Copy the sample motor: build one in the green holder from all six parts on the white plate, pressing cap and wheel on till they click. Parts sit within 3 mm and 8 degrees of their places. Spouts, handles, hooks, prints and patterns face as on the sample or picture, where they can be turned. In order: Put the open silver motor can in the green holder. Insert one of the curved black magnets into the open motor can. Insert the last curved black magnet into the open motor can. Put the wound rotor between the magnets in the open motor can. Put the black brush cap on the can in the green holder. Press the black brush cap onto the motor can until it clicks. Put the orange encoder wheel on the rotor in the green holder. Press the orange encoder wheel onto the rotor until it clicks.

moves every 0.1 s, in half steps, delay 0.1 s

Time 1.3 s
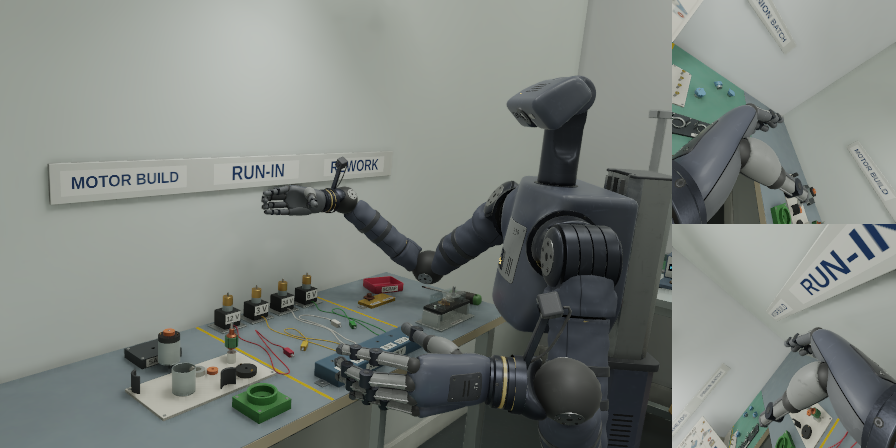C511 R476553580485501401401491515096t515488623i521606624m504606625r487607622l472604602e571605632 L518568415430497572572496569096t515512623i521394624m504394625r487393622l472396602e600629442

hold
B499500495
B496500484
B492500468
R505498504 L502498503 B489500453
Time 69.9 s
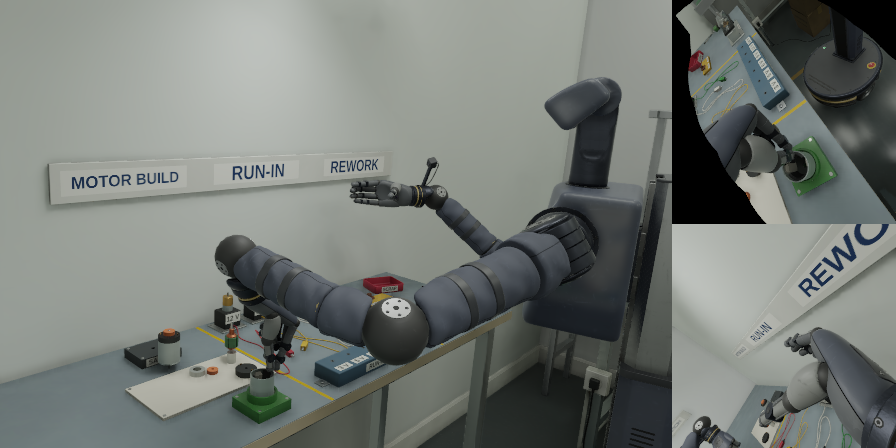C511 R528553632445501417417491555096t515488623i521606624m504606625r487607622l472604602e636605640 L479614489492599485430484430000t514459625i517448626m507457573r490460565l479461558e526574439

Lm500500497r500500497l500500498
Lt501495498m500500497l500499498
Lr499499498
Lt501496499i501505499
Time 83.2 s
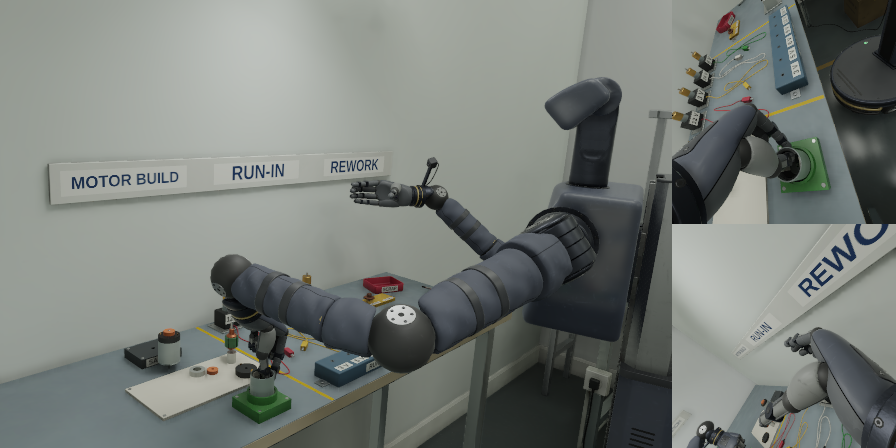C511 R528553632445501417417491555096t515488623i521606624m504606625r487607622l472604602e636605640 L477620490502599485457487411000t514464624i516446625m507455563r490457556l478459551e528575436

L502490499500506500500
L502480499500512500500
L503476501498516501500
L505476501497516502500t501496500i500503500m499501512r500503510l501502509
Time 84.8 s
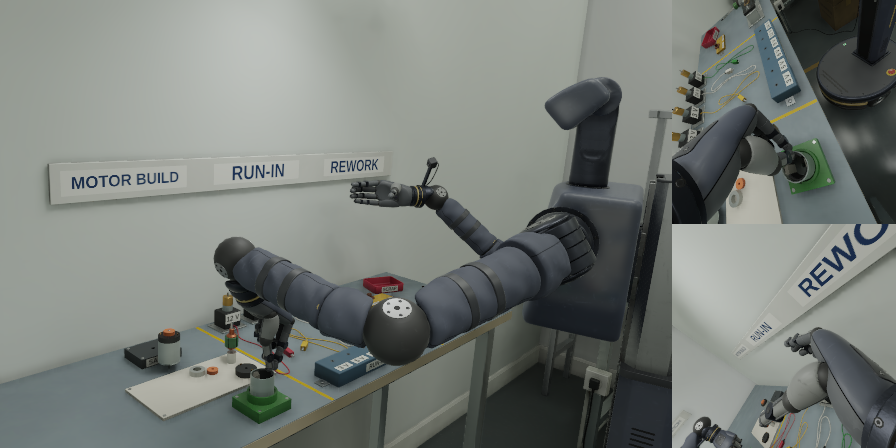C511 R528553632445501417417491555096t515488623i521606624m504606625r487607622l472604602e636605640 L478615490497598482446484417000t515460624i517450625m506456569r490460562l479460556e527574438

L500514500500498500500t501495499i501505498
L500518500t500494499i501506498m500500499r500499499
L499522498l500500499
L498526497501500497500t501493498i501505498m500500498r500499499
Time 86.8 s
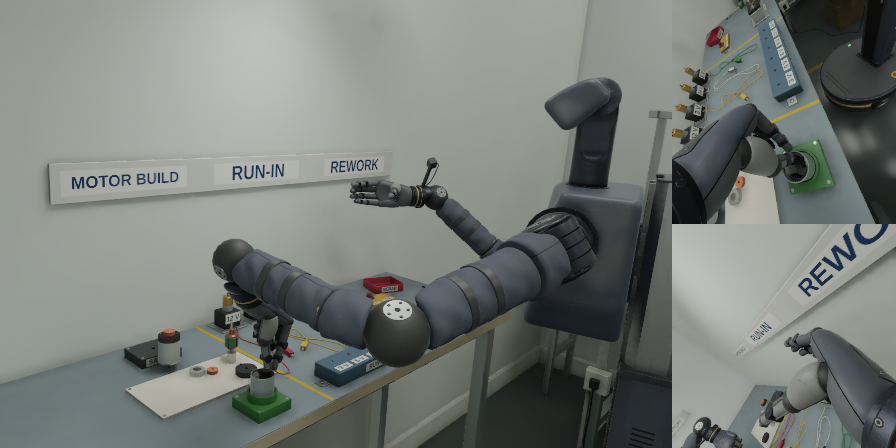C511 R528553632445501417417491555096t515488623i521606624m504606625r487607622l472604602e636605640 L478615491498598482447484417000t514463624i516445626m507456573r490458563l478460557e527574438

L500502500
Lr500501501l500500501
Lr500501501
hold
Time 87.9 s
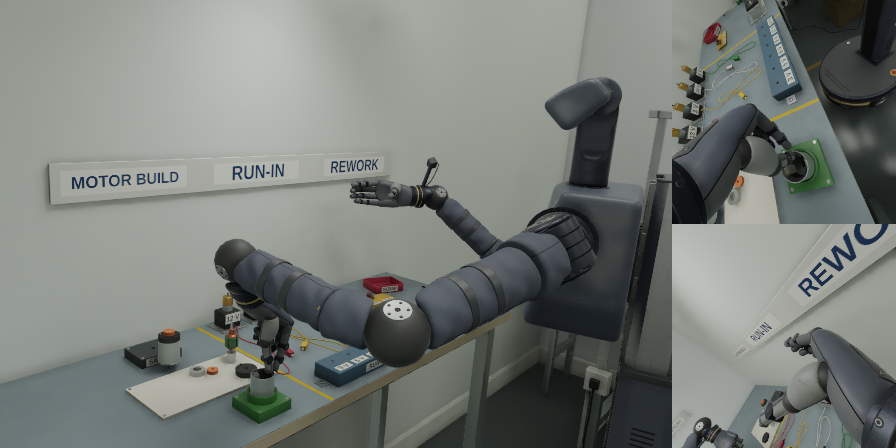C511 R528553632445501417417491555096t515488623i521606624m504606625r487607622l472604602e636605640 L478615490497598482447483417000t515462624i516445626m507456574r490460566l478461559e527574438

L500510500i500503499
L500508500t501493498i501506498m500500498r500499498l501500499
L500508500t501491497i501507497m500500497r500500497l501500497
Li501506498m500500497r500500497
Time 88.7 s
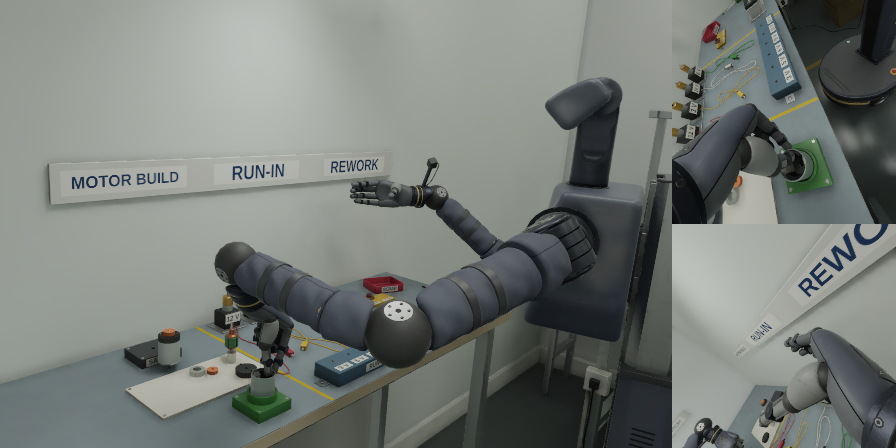C511 R528553632445501417417491555096t515488623i521606624m504606625r487607622l472604602e636605640 L478616490497598482447483417000t514463624i517447625m507456569r490460561l479461555e527574438

Lm500500497
Lr499499499l500499499
Lm500499500r499498500
L500504500m500500501l500500501
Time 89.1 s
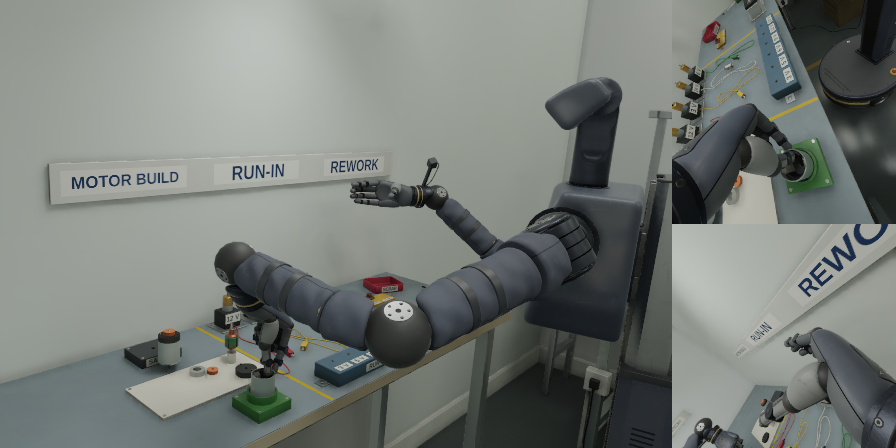C511 R528553632445501417417491555096t515488623i521606624m504606625r487607622l472604602e636605640 L478616490497598482447483417000t514463624i517447625m507456566r490459559l478460553e527574438

Lm500500502r500499501
Lr500500501
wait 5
L502500499
L500496500
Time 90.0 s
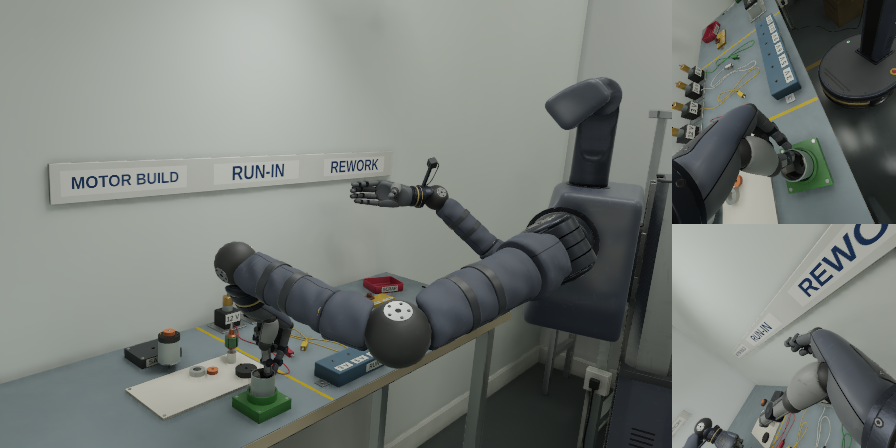C511 R528553632445501417417491555096t515488623i521606624m504606625r487607622l472604602e636605640 L478616490497598482447483417000t514462624i517447625m507456568r490459560l478460554e527574438

hold
hold
Lt501494498
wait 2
L501506497i501506498
L501510497t501494498i501507497
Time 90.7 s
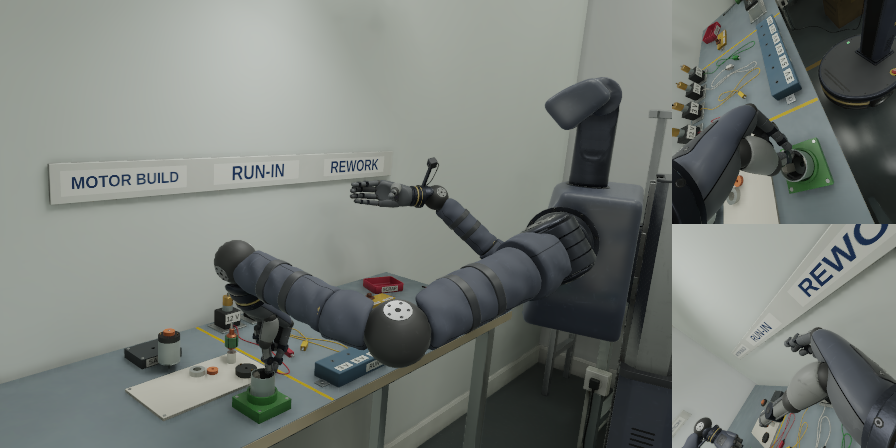C511 R528553632445501417417491555096t515488623i521606624m504606625r487607622l472604602e636605640 L478616490497598482447483417000t515460624i517448625m507456568r490459560l478460554e527574438

L499514498
L499520498t502496499i501506498
L499524498502500499500
L499526498
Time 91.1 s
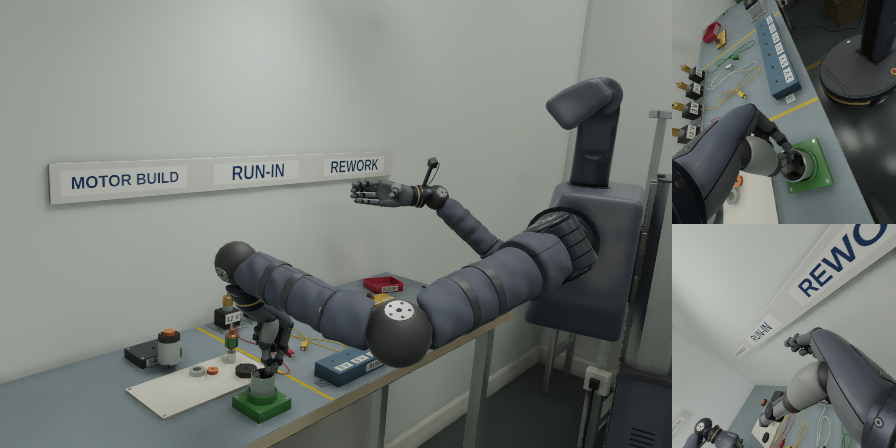C511 R528553632445501417417491555096t515488623i521606624m504606625r487607622l472604602e636605640 L478616490497598482447483417000t514461624i517448625m507456568r490459560l478460554e527575438

L498526497501500497500
L498526497501500497500
L499524498t502491498i501505498
L500510500502500499500t502489497i501506498
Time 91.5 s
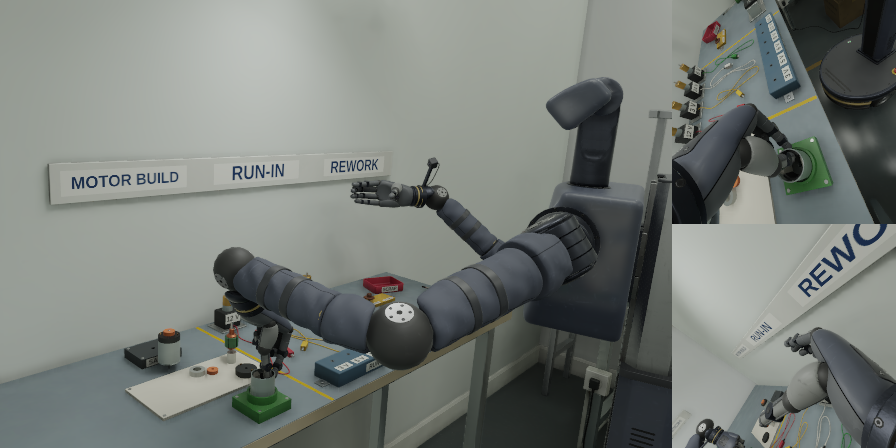C511 R528554632445501417417491555096t515488623i521606624m504606625r487607622l472604602e636605640 L478620490498599483447484416000t514464625i517448625m507456568r490459560l478460554e527576438

Lt502487496i501507497m500500499r500500499l501500499
Lt503486496i502509497m500500498
Lt503487496r500499498l500499499
L499502498t501494499i500504499m500500499r500499500
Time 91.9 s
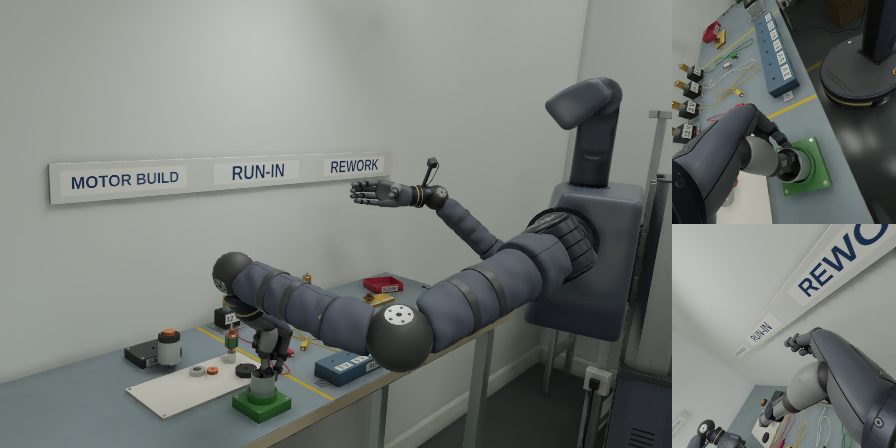C511 R528553632445501417417491555096t515488623i521606624m504606625r487607622l472604602e636605640 L478620490498599484447485416000t514463625i518447625m507456566r490458559l479459553e527576438

L499500498t499500500i499500500m500500502r500500501l500500501
L500494500t500502500i499498500m500500502
L500486500t500499500i500501500
L500478500502500499500t501500500i500500499
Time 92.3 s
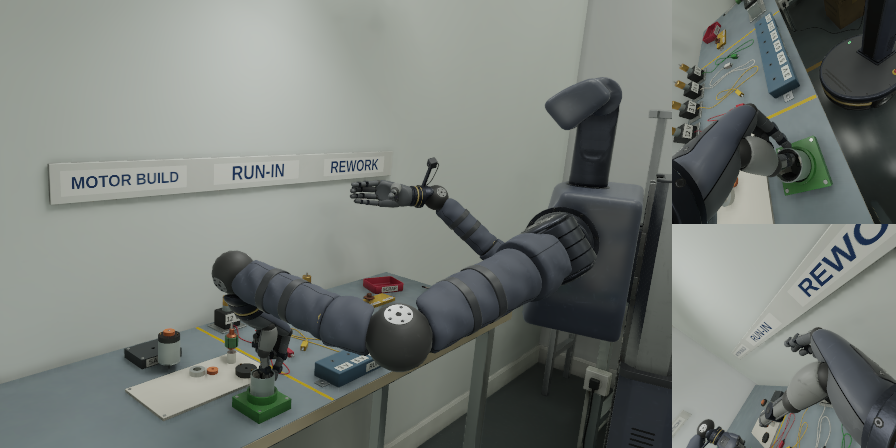C511 R528554632445501417417491555096t515488623i521606624m504606625r487607622l472604602e636605640 L478619490498599484447485416000t514465625i516445626m507456568r490458560l478459554e527575438

L500472500
L499476498503500498500t500506499i499493499m500500502r500501502l500501501
L501482497502500496500t501504499i499493500r500500502l500500502
L499490498502500496500i499494501m500500502r500500502l500500502
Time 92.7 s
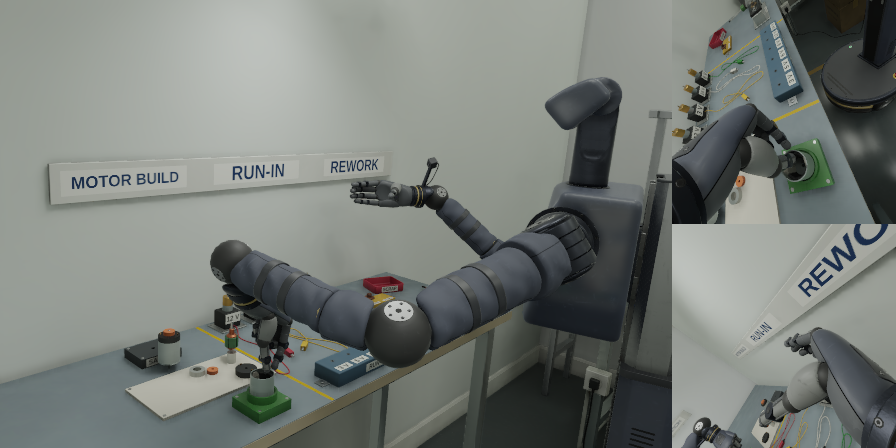C511 R528553632445501417417491555096t515488623i521606624m504606625r487607622l472604602e636605640 L478614490500599485447488416005t514468624i516441625m507456570r490459561l478460555e527574438

L500496500502500499500t501500500m500500502r500500502
Lm500500502r500500502l500500502
Lm499500502r500500502
L500500500m499500502r500500502
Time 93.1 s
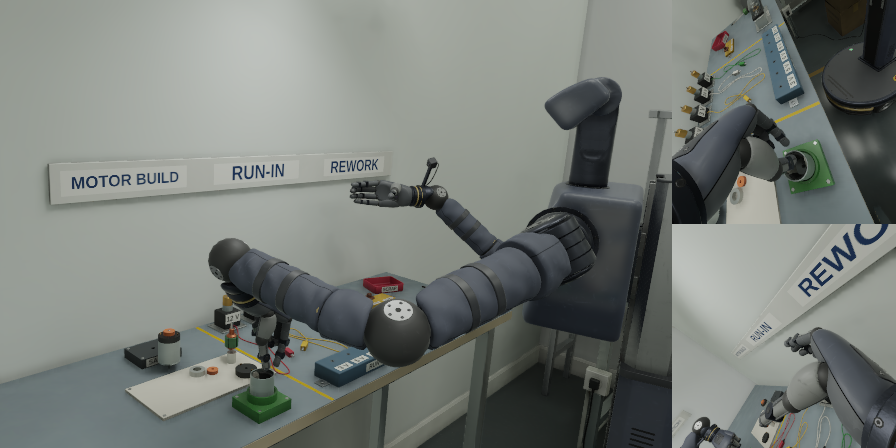C511 R528553632445501417417491555096t515488623i521606624m504606625r487607622l472604602e636605640 L478613490500599486447489416006t515468624i515439626m506456572r490459564l478460558e527574438

Lt500502501i500496501m500500503
Lt500513502i501484502m500501514
Lt500528502i503470502m499486537
Lt500537499i506466499m497454548r500501501l501501501
Lt500531496i506472496m501444535
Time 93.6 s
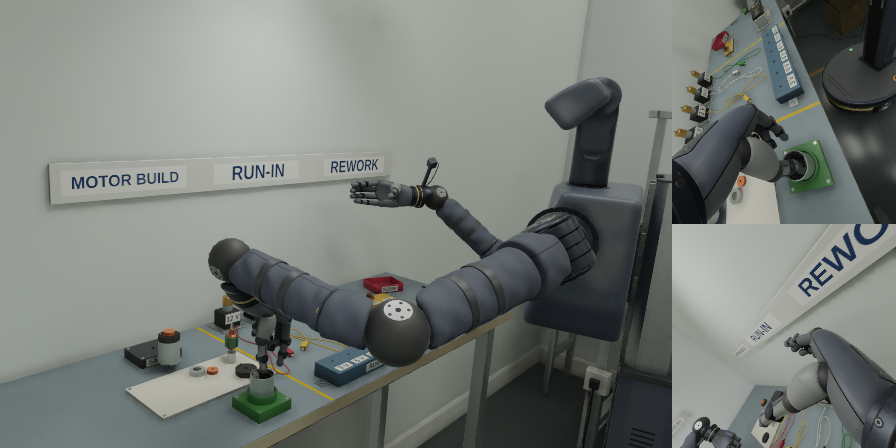C511 R528553632445501417417491555096t515488623i521606624m504606625r487607622l472604602e636605640 L478613490500599486447489416039t515488627i517415628m505451601r490459565l478460558e527574438

Li505485496m502454514
Lm502476501l500500501
Li502497499
hold
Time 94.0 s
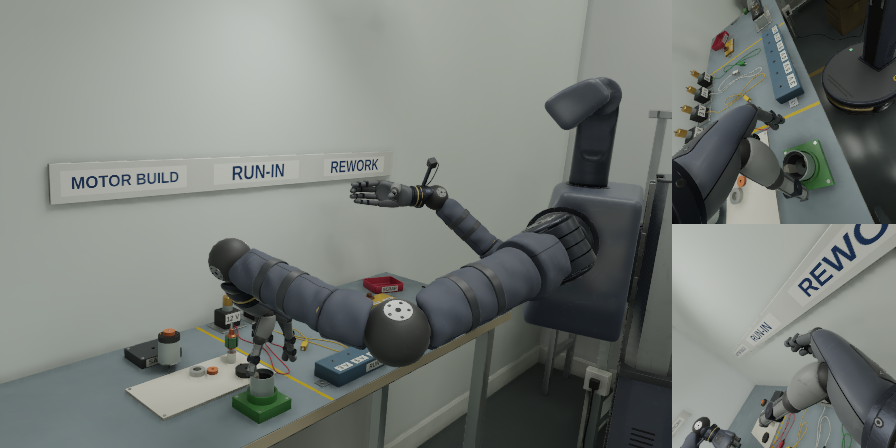C511 R528553632445501417417491555096t515488623i521606624m504606625r487607622l472604602e636605640 L478613490500599486447489416096t515511623i523398625m506396625r490460566l478461559e527574438

hold
hold
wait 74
Lt500489501i500506500m500506500
Lt500483501i500512500m500512500
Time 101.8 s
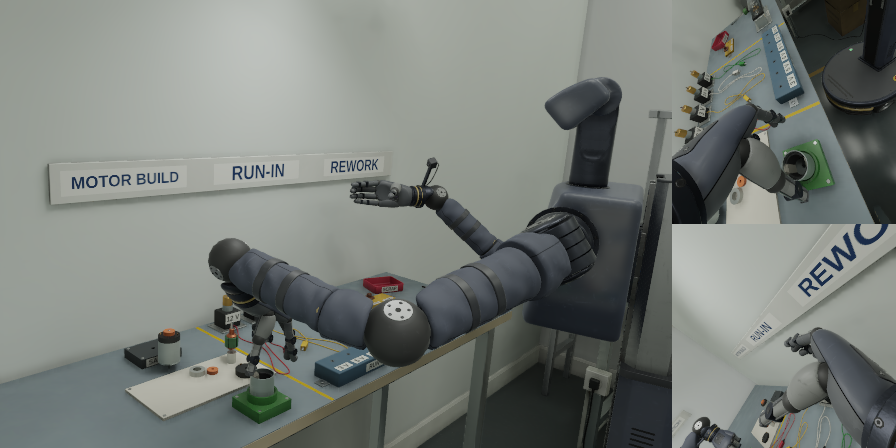C511 R528553632445501417417491555096t515488623i521606624m504606625r487607622l472604602e636605640 L478613490500599486447489416096t515509623i524397625m506395625r490460566l478461560e527574438

Lt500484501i500512500m500512500
Lt500486500i500511500m500512500
Lt500493500i500511500m500512500
Lt500494500i500505500m500511500
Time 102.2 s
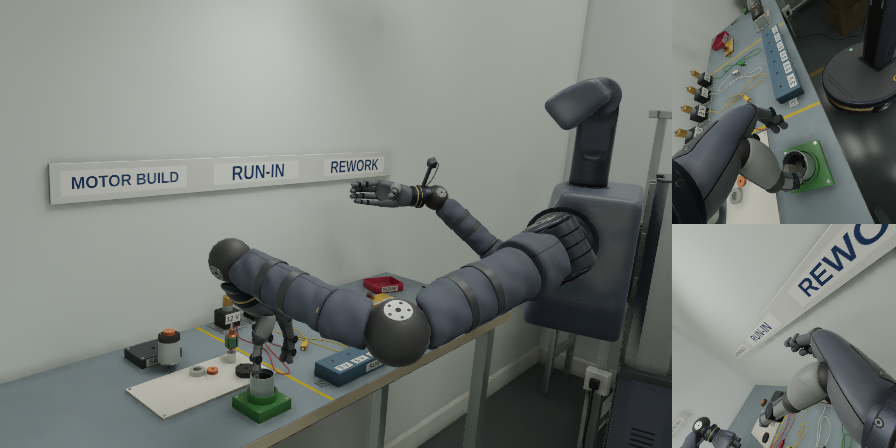C511 R528553632445501417417491555096t515488623i521606624m504606625r487607622l472604602e636605640 L478613490500599486447489416063t515490624i524414625m506412625r490460566l478461560e527574438

Li500505500m500505500
Li500501500m500500501
Lt501493500i500505500m500502500r500500499l501500499
Lt500499500i500501500m500501500r499500500l501500500
Lt500493500i500504500m500505499r500500499l500500499
